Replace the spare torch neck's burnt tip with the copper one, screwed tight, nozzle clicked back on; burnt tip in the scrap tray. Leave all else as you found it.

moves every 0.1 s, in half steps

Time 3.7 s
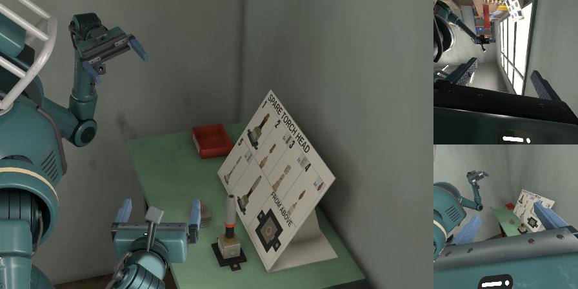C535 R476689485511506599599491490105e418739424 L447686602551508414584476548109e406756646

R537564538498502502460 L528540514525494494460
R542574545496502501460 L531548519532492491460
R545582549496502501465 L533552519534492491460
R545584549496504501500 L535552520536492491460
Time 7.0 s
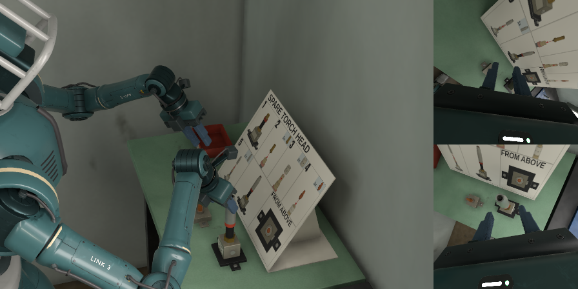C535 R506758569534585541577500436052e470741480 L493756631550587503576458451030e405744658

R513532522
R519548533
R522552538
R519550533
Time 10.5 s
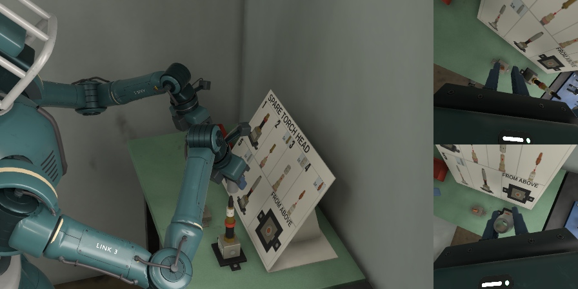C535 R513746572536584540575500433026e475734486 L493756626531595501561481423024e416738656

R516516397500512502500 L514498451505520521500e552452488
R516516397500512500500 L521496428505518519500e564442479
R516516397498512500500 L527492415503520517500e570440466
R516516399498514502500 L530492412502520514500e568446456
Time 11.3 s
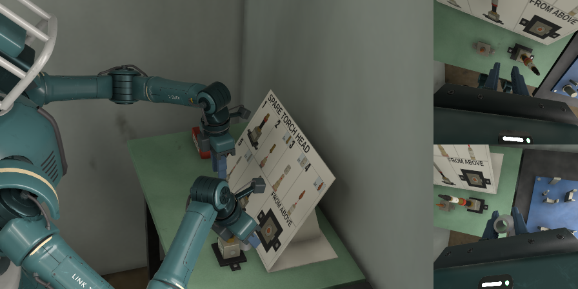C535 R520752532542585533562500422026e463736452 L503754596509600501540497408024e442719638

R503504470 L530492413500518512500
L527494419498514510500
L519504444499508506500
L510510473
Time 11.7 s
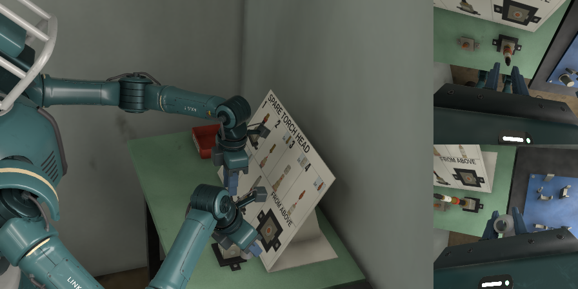C535 R520753526542585532560500420026e461735449 L509753577500600500529500404024e450714621

L503508492
hold
hold
hold
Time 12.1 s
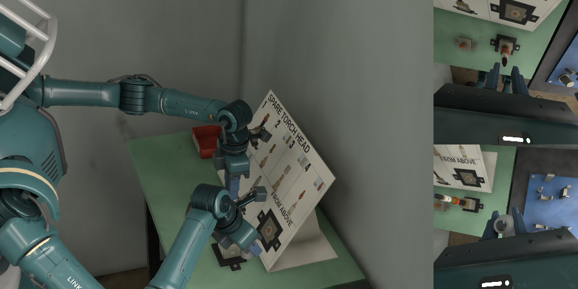C535 R520753527542585532560500420026e461735449 L510754576500600500528500404024e450714620

L501518504500498500495
R500498500 L501538506
L499546506500498500500
L500540502
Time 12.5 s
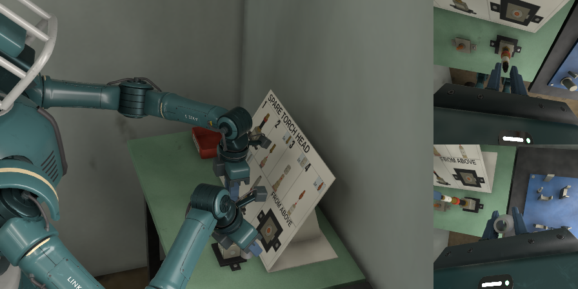C535 R520753527542585532560500420026e461735449 L510761577500600500529500404019e450717620

L500524500
hold
hold
hold
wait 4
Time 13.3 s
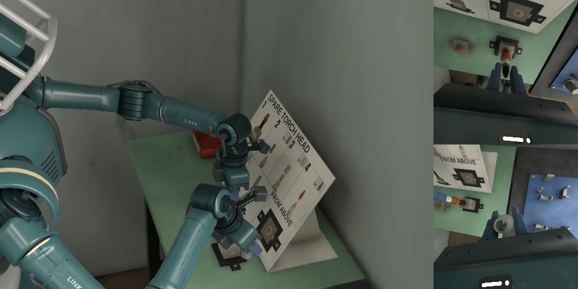C535 R520753527542585532560500420026e461735449 L510764577500600500530500404019e449719620

L498498502500480498481
L498498502500454498500e498512500
L500500500500424500500
L500500502500402502500
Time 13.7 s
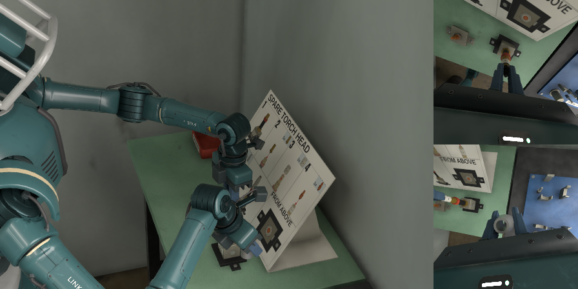C535 R520753527542585532560500420026e461735449 L510763577501600500557500418011e449720620

L500500502500392500500
L500500502500388500500
L500500502500388500500e495520491
L500500502500388500500
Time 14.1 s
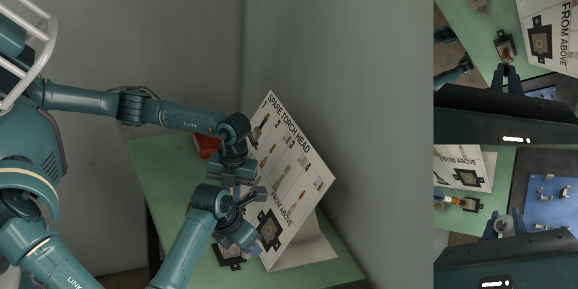C535 R520753527542585532560500420026e461735449 L510763577501600500599499484011e448723618

L500500502500388500500
L500500502500390500500
L500500502500390500500
L500500502500388500500e498506498
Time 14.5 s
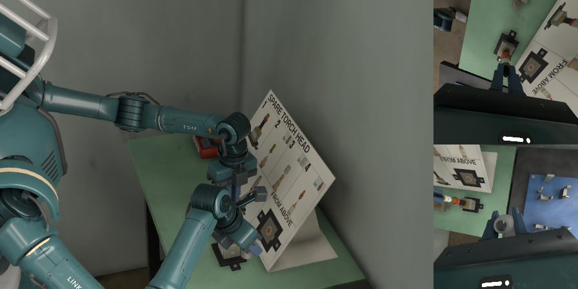C535 R520753527542585532560500420026e461735449 L510763577501600499580500560011e448726617

L500500502500388500500
L498500502500388502500e500502498
L498500502500388502500
L498500502500388500500e502500500
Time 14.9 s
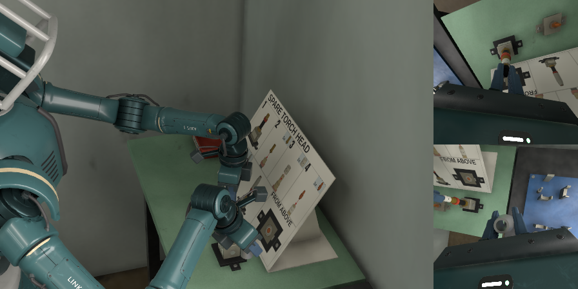C535 R520753527542585532560500420026e461735449 L510763577501600499511501599011e448727616

L498500502502390500500e502494502
Re499506504 L498500500500390502500
L498500500500388502500e502494502
L498500500500388502500
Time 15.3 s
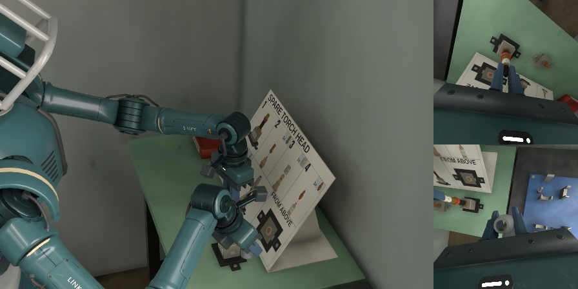C535 R520753527542585532560500420026e461736450 L510763577501600500443501582011e448726616

L498500500500390500500
L498500500500390500500e500502500
L500500500500388502500
L500500500500388502500
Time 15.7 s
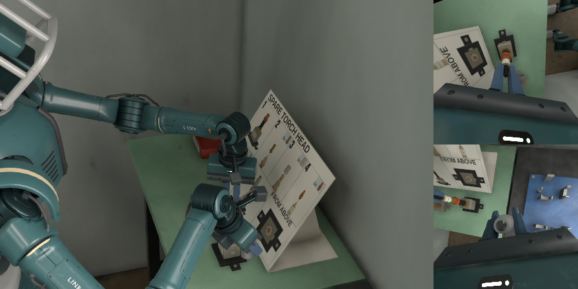C535 R520753527542585532560500420026e461736450 L510763577501600500400501505011e448727616

L500500500500388500500
L500500500500396500500
L500500500500434500500
L500500500500476500500
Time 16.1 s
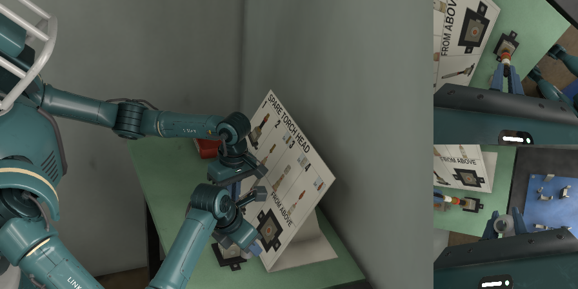C535 R520753527542585532560500420026e461736450 L510763577501600500419501441011e447729614

hold
hold
L500500500500526500510
L500500500500554500509
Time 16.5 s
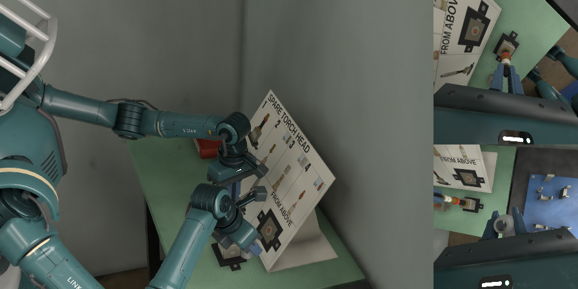C535 R520753527542585532560500420026e461736450 L510763577501600500416501445014e447729614

L500500500500582500500
L500500502500602500500
L500500502500612500500
L500500500500614500500
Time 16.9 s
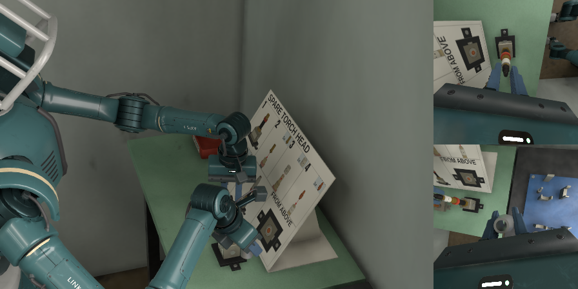C535 R520753527542585532560500420026e461736450 L510763577501600500401501511020e448725617

L500500500500614500500e501490506
L500500500500614500500
L498500500498614500500
L500500500498614500500
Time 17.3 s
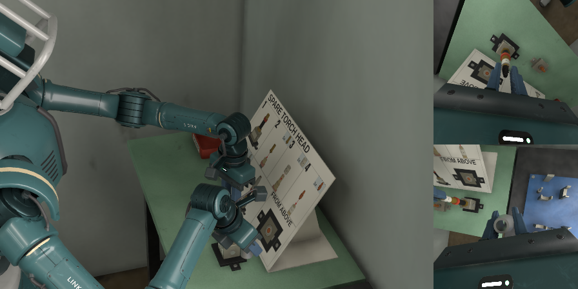C535 R520753527542585532560500420026e461736450 L510763577501600500441501581020e448723619

L500500500500616500500
L500500500500614500500
L500500500500614500500
L500498500500614500500
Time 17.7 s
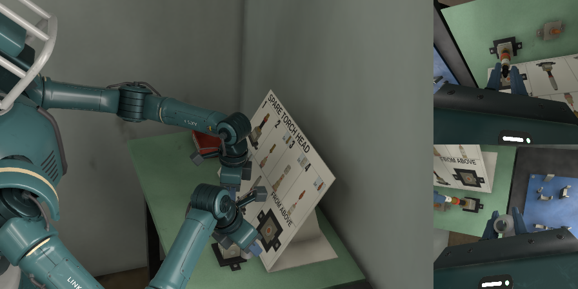C535 R520753527542585532560500420026e461736450 L510763577500600500521500598020e449719620

L500500500500614500500
L500500500498614500500e499496506
L500500500498614500500
L498500500500614500500
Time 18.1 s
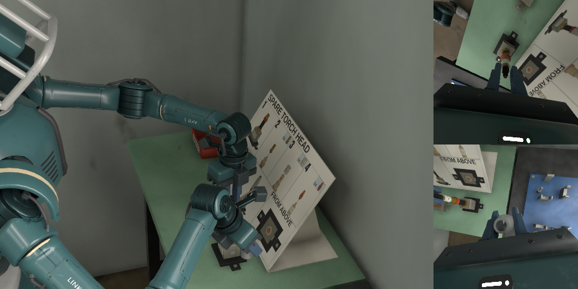C535 R520753527542585532560500420026e461736450 L510763577500600500586500550020e449717621

L500498500500614500500
L500500500500614500500
L500500500498614500500
L500500500498616500500
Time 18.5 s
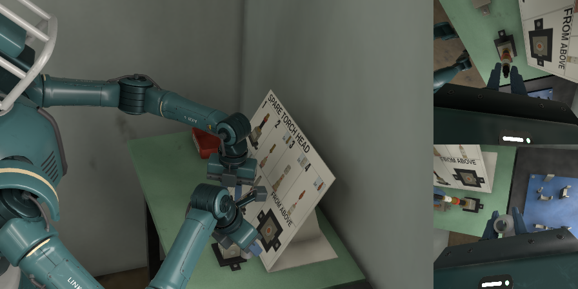C535 R520753527542585532560500420026e461736450 L510763577501600500595499470020e450715622

L500500500500614500500
L500500500500614500500
L500500500500614500500
L500500502500606500500
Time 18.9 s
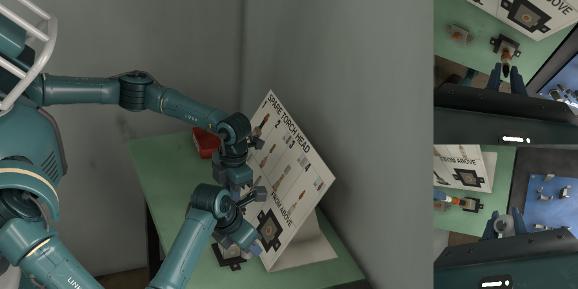C535 R520753527542585532560500420026e461736450 L510763577501600500542500409020e450713622

L498500500500568500500
L500500500500526500500
L500500500
hold
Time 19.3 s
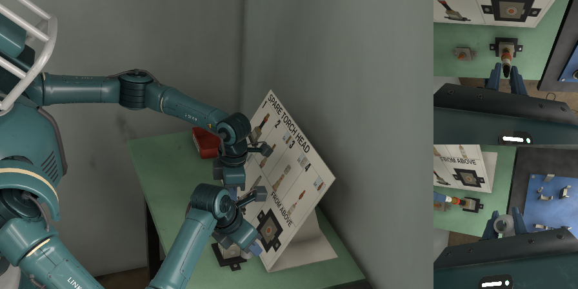C535 R520753527542585532560500420026e461736450 L510763577500600500512500401020e450712623

L500500500500496500480
L500500500500478500500e498510498
L500500500500454500500
L500500502500424500500
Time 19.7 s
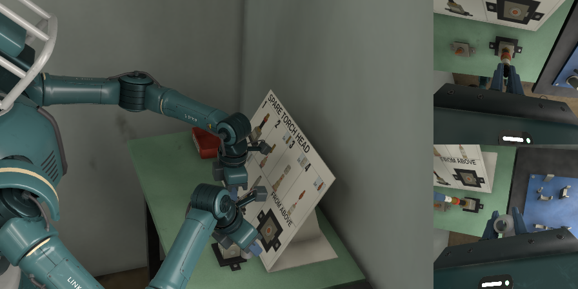C535 R520753527542585532560500420026e461736450 L510763577500600500528500404011e450713622

L500500502500400500500
L500500502500388500500
L500500502500386500500
L500500502502386500500
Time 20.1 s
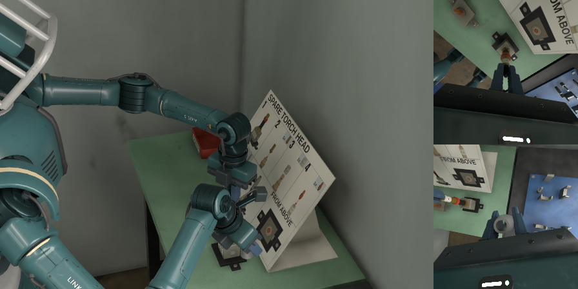C535 R520753527542585532560500420026e461736450 L510763577501600499587499451011e450714622

L500500502502386500500
L500500502500384500500
L498500502500384500500e498516498
L498500502500386500500
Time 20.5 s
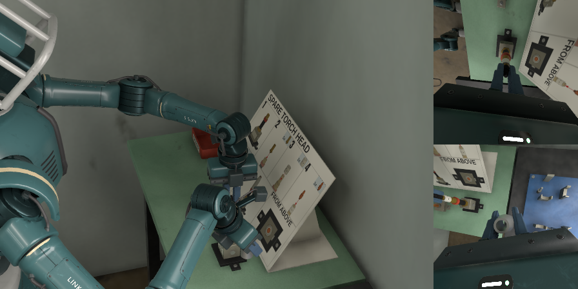C535 R520753527542585532560500420026e461736450 L510763577501600499595499532011e449716622

L498500502500386502500
L498500502500386502500
L498500502502386502500
L498500502502386502500
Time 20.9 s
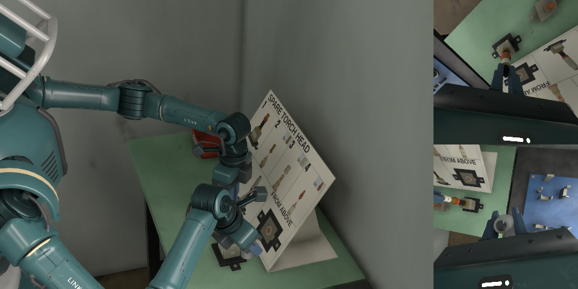C535 R520753527542585532560500420026e461736450 L510763577501600500540500591011e449719621

L498500502500386500500e497518493
L498498502500386500500
L498498502500386502500
L498498502500386502500
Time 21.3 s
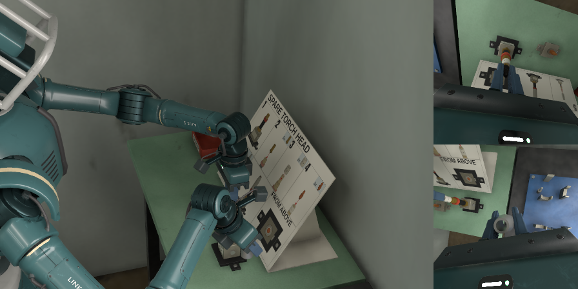C535 R520753527542585532560500420026e461736450 L510763577501600500460501591011e449722619

L498498500500384502500
L498498500500386500500
L498498500500386500500e498518488
L498498500500386502500
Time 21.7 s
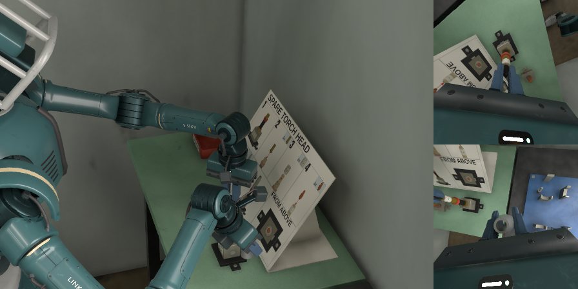C535 R520753527542585532560500420026e461736450 L510763577501600500405501531011e448725618

L498498500500386502500
L500498500500386500500
L500498500500394500500
L500498500500432500500
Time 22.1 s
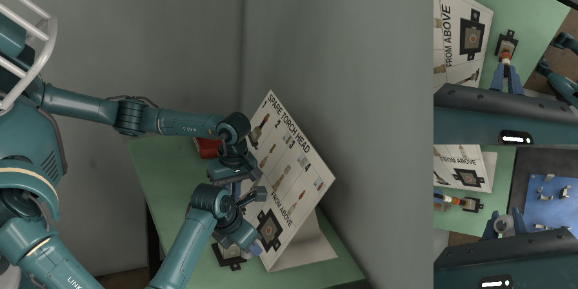C535 R520753527542585532560500420026e461736450 L510763577501600500412501452011e447728615

L500498500500474500500
hold
hold
L500498500500526500510
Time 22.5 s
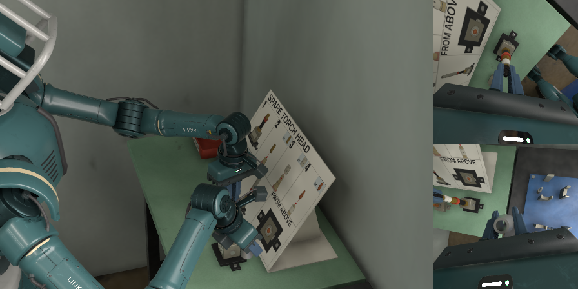C535 R520753527542585532560500420026e461736450 L510763577501600500418501443011e447728615

L500498500500554500509
L500498500500582500500
L500500500500602500500e500490510
L500500500498612500500
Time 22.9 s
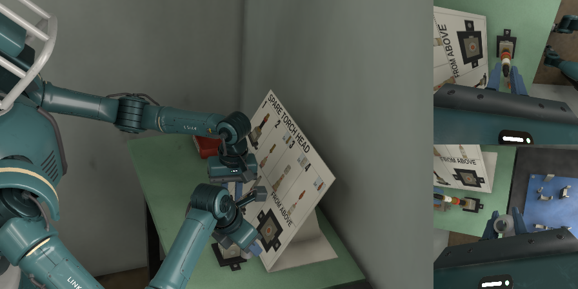C535 R520753527542585532560500420026e461736450 L510763577501600500400501494020e448726616

L498502500500616500500
L498500502500616500500
L500500500500614500500
L500500500500614500500
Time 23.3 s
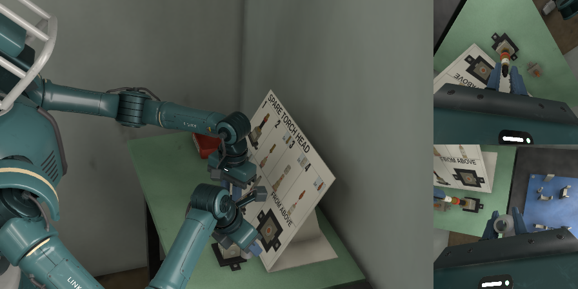C535 R520753527542585532560500420026e461736450 L510763577501600500429501570020e448722619

L500500500500614500500
L500500500498614500500e501494504
L500500500500614500500
L500500500500614500500
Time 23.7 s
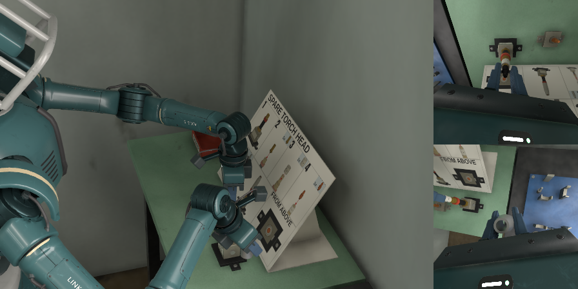C535 R520753527542585532560500420026e461736450 L510763577500600500504500600020e449720620

L500498500500614500500
L500500500498614500500
L500500500498614500500
L500500500500614500500
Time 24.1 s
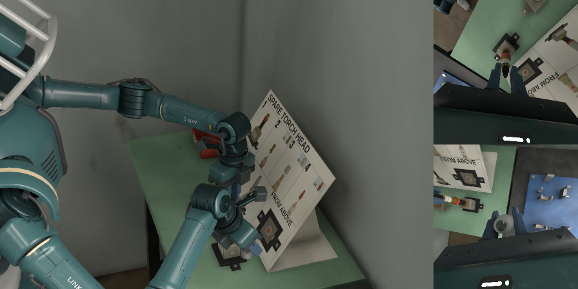C535 R520753527542585532560500420026e461736450 L510763577501600500577500564020e449717621

L500500500500614500500
L500500500500614500500
L500500500500614500500
L500500500500614500500e497496504
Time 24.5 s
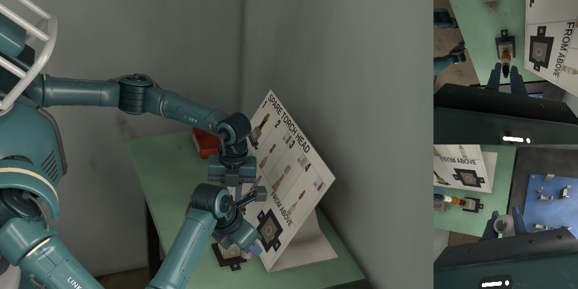C535 R520753527542585532560500420026e461736450 L510763577501600500599499487020e450715622

L500498500498614500500
L498500502500614500500
L500500502500614500500
L500500500500614500500
